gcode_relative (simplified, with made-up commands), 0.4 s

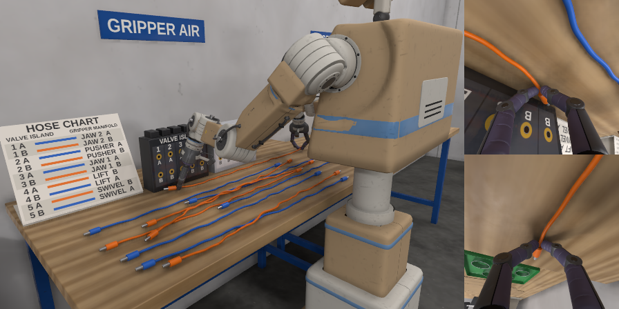R 563 -467 17, 16 -34 -93, 90 43 0, 2, tips 0 -13 147, 0 6 148. L 566 256 17, 27 26 -93, -70 72 0, 1, tips 0 6 147, 0 -12 147. Base. Camera -337 847 416, 70 -66 -27, -69 -72 -3

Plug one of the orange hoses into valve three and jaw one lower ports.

T1 G91 G1 X-6.3 Y14.1 Z26.4 A-0.3 B-0.2 C2.0 S0.0
T2 G91 G1 X-6.5 Y0.0 Z18.7 A0.0 B0.0 C0.0 S0.0
T2 M100 (thumb) 0.0 2.0 1.1
T2 M100 (index) 0.0 -2.8 1.9
